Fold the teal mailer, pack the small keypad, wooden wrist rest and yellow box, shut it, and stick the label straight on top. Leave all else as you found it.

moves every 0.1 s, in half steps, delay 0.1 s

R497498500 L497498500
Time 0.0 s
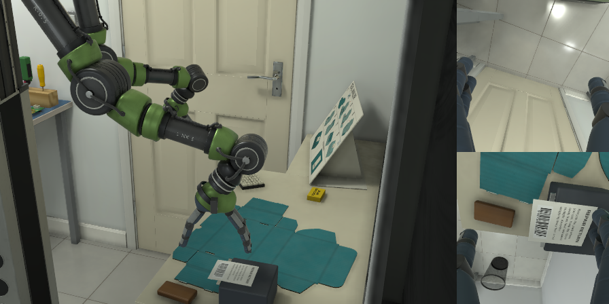C523 R493666500500600500600500493126t500425646i512574647m488574647e431579515 L453674681500600500400500507126t500575645i512426647m488426647e398593640

R513498508500504493500 L523498501504496492500
R538498519500512480500 L558496502509490479500
R559496531501518470500 L593492502514484468500
R570494536501522467500 L608488499514480461500
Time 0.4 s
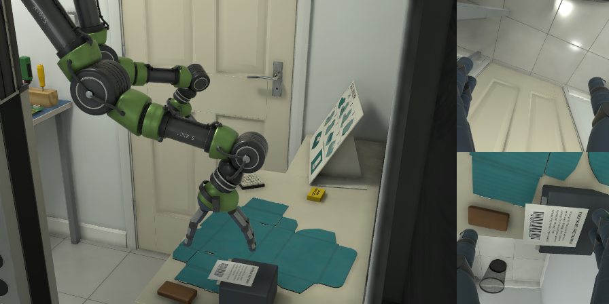C523 R497666502506600500599494489126t500425646i512574647m488574647e431580516 L459674682506600503400506504126t500575645i512426647m488426647e399593640

R571490537503524466500 L613482496512478459500
R570486539504526465500 L612476491510478459500
R568482540505526467500 L609472488508476460500
R565478539507526468500 L607470485505474459500
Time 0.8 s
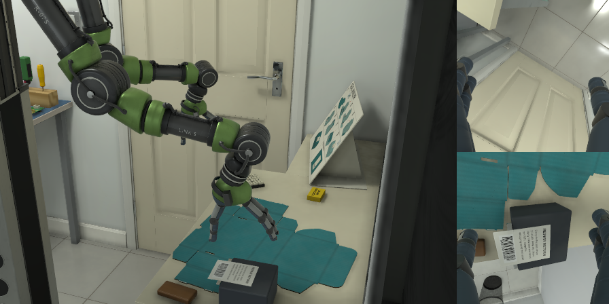C523 R510665509526597499593475475126t500425646i512574647m488574647e430580517 L479671681528595513405529493126t500575645i512426647m488426647e402593641

R565476539509528469500 L603466483501472460500
R561474540511528470500 L600462478499472461500
R559470541513528471500 L596460476496472461500
R556468541515528472500 L593458472495470462500
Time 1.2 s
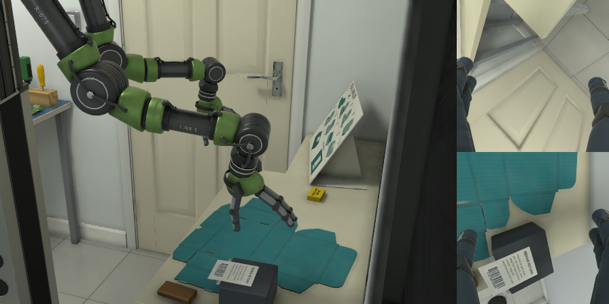C523 R521661516542591498582461459126t500425646i512574647m488574647e429581519 L498665678546586520416550478126t500575645i512426647m488426647e406592641

R555464539516530474500 L589456470492470464500
R551464540517530476500 L586454465487470465500
R548462539518530477500 L582452463485470466500
R545460539521530478500 L578450461484470467500
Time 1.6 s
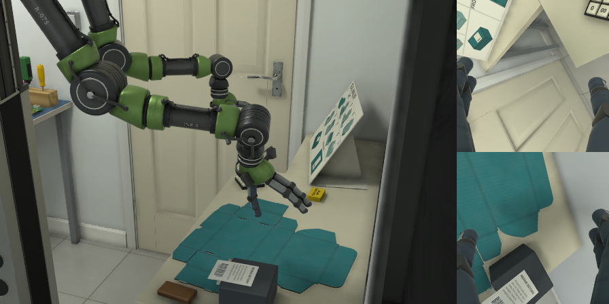C523 R532655523555584497567454441126t500425646i512574647m488574647e428581521 L514657673559576526434564461126t500575645i512426647m488426647e409591641

R542458538521530478500 L574450459481470470500
R540456538522530479500 L570450457479470471500
R537456538523528481500 L566450455476470470500
R536454536524528482500 L563450454475470471500
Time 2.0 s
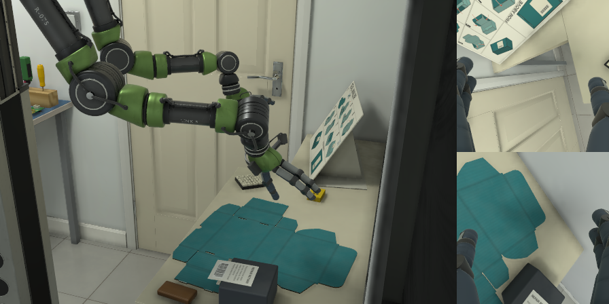C523 R540648529564577496549455425126t500425646i512574647m488574647e427582523 L527649666567568530455569443126t500575645i512426647m488426647e413591641

R531454537526528484500 L559452452471472474500
R530454538528528485500 L555452450471472477500
R527454537529528486500 L551450448469472478500
R526452536531528488500 L549450445468472479500
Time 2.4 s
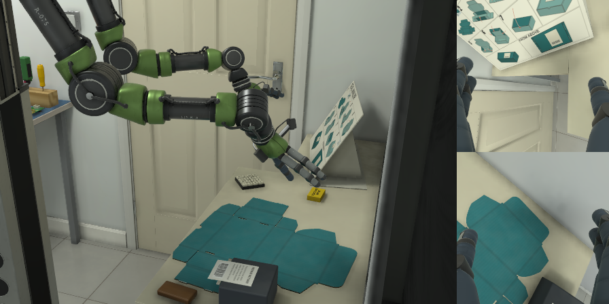C523 R546640536570571496531464412126t500425646i512574647m488574647e426583524 L538641658571563532477564426126t500575645i512426647m488426647e416590640

R523452535531526488500 L545452443464474481500
R520452535532526489500 L542452442463476482500
R517454534532524489500 L540452442462476485500
R516452533533524491500 L537454442462476485500
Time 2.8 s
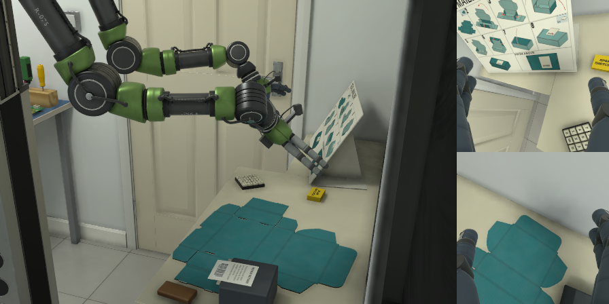C523 R550632542574567497514480403126t500425646i512574647m488574647e425583525 L546633649573561530496548412126t500575645i512426647m488426647e419589639

R515452534534524493500 L534454438461478486500
R515452534534522493500 L532456438459480488500
R509462526528518495500 L525462450469484491500
R503478515 L512478469481490494500
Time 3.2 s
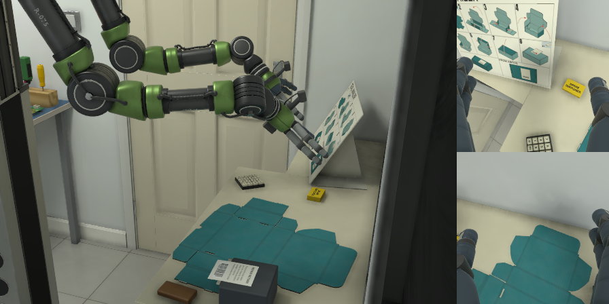C523 R553624548576565500500499400126t500425646i512574647m488574647e424584527 L552625638574563526511526404126t500575645i512426647m488426647e422588637

hold
hold
hold
hold
hold
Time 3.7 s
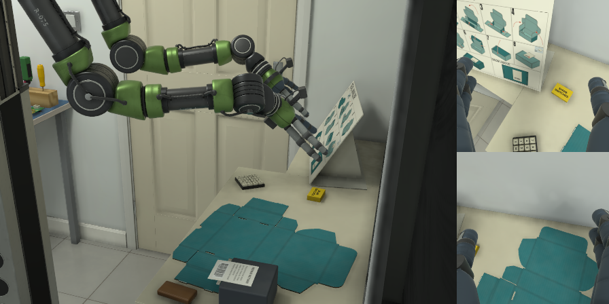C523 R554622549577564500497504400126t500425646i512574647m488574647e423584527 L554624636574563525515521403126t500575645i512426647m488426647e423588636

hold
hold
R496498498 L496498501
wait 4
B497504495
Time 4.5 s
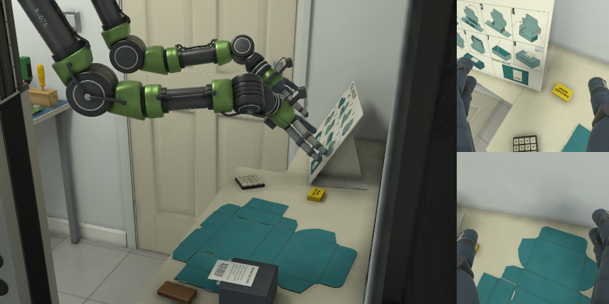C523 R553622549577564500497504400126t500425646i512574647m488574647e423584527 L553623636574563525514521403126t500575645i512426647m488426647e423588636

B490513484
L496496501 B480526469
B473537457
B468544449
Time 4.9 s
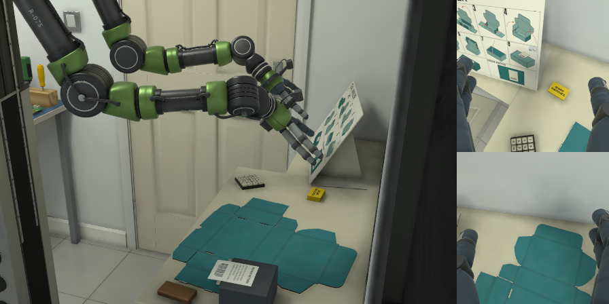C523 R549623544577564497492505400126t500425646i512574647m488574647e417584530 L553624631575563522510521403126t500575645i512426647m488426647e421588639

B467545447
B469542450
R505502496 B475535459
B483523471
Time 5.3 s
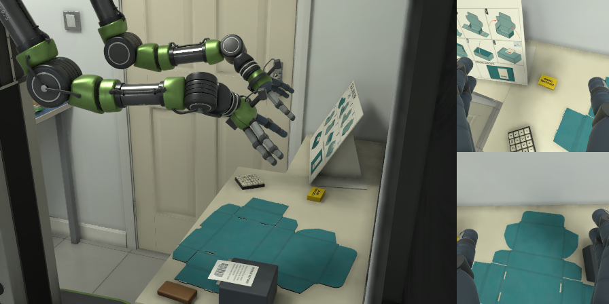C523 R527621540576564485478504403126t500425646i512574647m488574647e397584543 L544623625578562509495521402126t500575645i512426647m488426647e418588650

B493510487
hold
hold
hold
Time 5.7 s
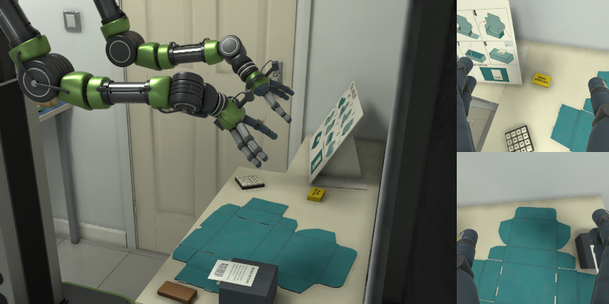C523 R522622538575564481472504404126t500425646i512574647m488574647e391584548 L544623621578563505490521403126t500575645i512426647m488426647e418588654

hold
hold
hold
hold
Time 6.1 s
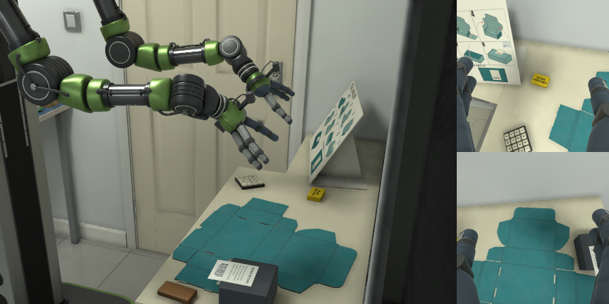C523 R522622536575564481472504404126t500425646i512574647m488574647e391584548 L544623620578563506490521403126t500575645i512426647m488426647e417588654

hold
hold
hold
hold
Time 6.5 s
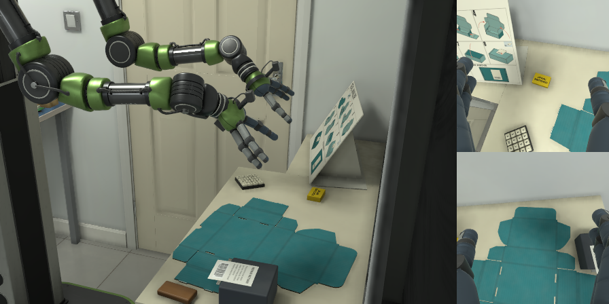C523 R522622537574564481472504404126t500425646i512574647m488574647e391584548 L544623621578563506490521403126t500575645i512426647m488426647e417588654

hold
R497498502 L497500502
R498508501e504506499 L498506501e504508499
R500520500e506518498 L500518500e506520498
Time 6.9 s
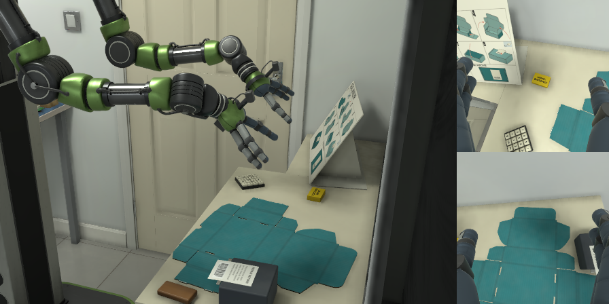C523 R522622537575564481472504404126t500425646i512574647m488574647e391584548 L544623621578563506490521403126t500575645i512426647m488426647e417588654

R499534498e504534499 L499532498e504534499
R497544500e504544499 L497546500e504544499
R497556500e504548499 L497558500e502550499
R496560501e504550499 L497562500e503552500
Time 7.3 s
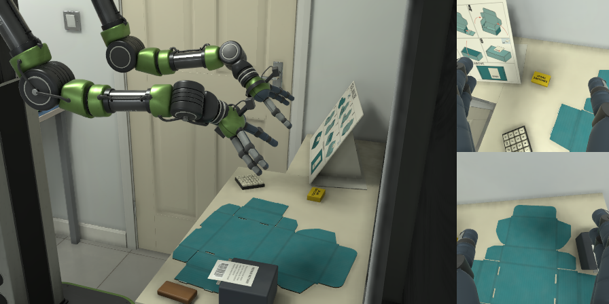C523 R522628537574564481472504404126t500425646i512574647m488574647e391589548 L544628621578563506490521403126t500575645i512426647m488426647e418593654

R497556500e504550499 L498556501e504552499
R497554500e504550499 L498554501e504552499
R497550500e504550499 L498548501e504552499
R498550501e504550499 L497550500e504552499
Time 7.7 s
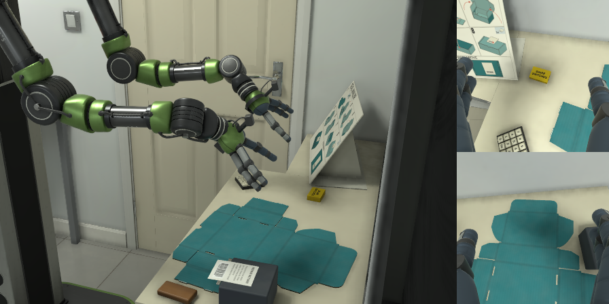C523 R522638537575564481473504404126t500425646i512574647m488574647e391598548 L544639621578563506490521403126t500575645i512426647m488426647e417602654

R498550501e504550499 L497550500e504552499
R498552501e504550499 L497552500e504552499
R497550500e504550499 L497550500e504552499
R497550500e504550499 L497550500e504552499
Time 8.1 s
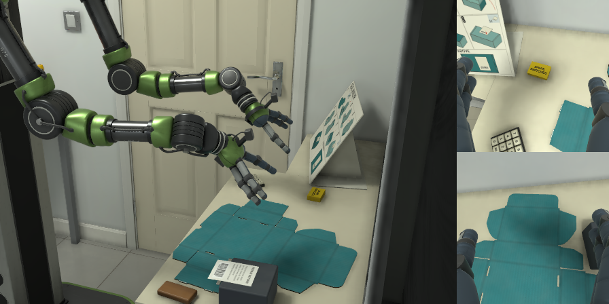C523 R522647537575564481472504404126t500425646i512574647m488574647e391607548 L544648621578563506490521403126t500575645i512426647m488426647e417611654

R497550500e504550499 L497548500e504552499
R497550500e504550499 L498550501e504552499
R497552500e504550499 L498550501e504552499
R498550501e504550499 L498552501e504552499
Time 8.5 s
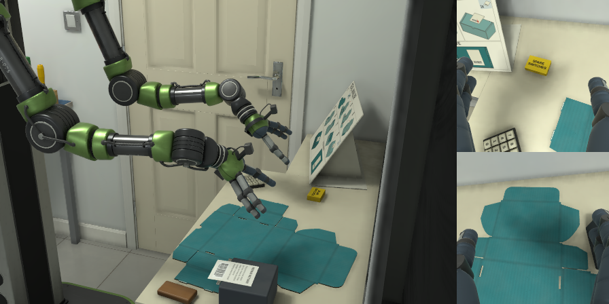C523 R522656537575564481472504404126t500425646i512574647m488574647e391616548 L544657621578563506490521403126t500575645i512426647m488426647e417620654

R498550501e504550499 L497548500e504552499
R498548501e504550499 L497550500e504552499
R497548500e504550499 L497548500e504552499
R497542500e502550499 L497544500e504552499
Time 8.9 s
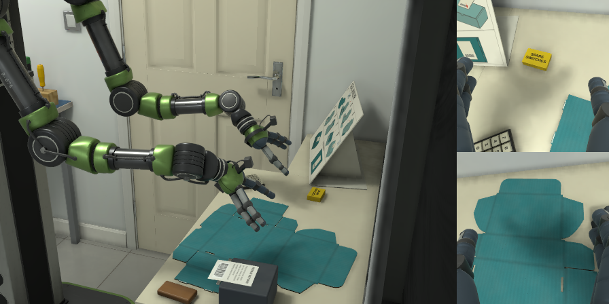C523 R522665537575564481472504404126t500425646i512574647m488574647e391625548 L544666621578563506490521403126t500575645i512426647m488426647e417629654

R497532500e502546499 L498532501e504546499
R497518500 L498518501
hold
hold
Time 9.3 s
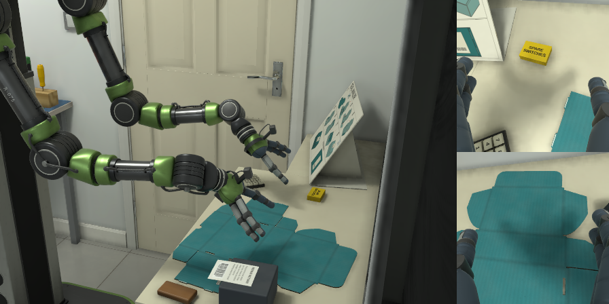C523 R522671537575564481472504404126t500425646i512574647m488574647e391633548 L544673621578563506490521403126t500575645i512426647m488426647e418637654

Lt500502499i500502500m500502500
L497500500t500514492i500505500m500505500
R498500501 Lt500524485i500520505m500520505
Lt500523485i500523505m500523505
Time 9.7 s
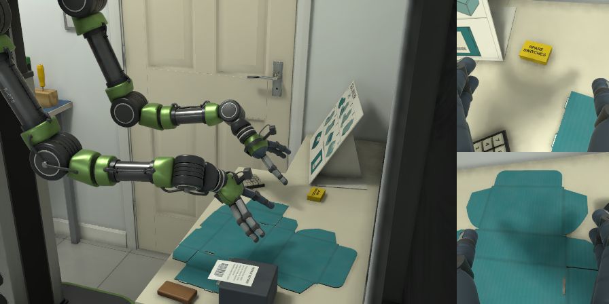C523 R522672537575564481472504404126t500425646i512574647m488574647e391634548 L544673621578563506490521403126t500583641i512430647m488430647e418637654

Lt500516488i500523504m500523504
Lt500508493i500523502m500523502
Li500523500m500523500
Li500523498m500523498
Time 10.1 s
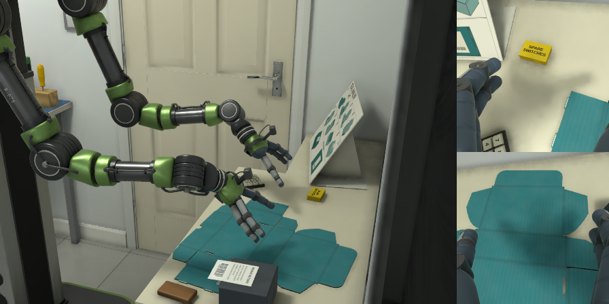C523 R522672537575564481472504404126t500425646i512574647m488574647e391634548 L544673621578563506490521403126t500603627i512459652m488459652e418637654

Li500522497m500522497
Li500522495m500522495
Li500521493m500521493
Li500520492m500520492
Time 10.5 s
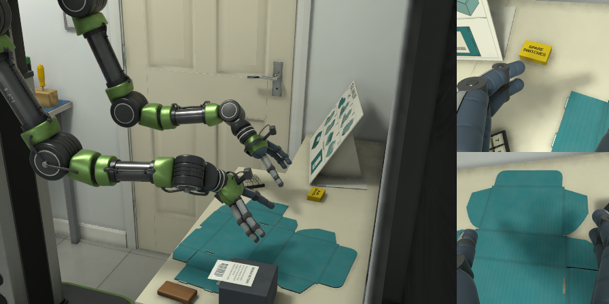C523 R522672537575564481472504404126t500425646i512574647m488574647e391634548 L544673621578563506490521403101t500604626i512486648m488486648e418637654

Li500519490m500519490
Li500518489m500518489
Li500514490m500514490
R505516494 L504514495i500509491m500509491
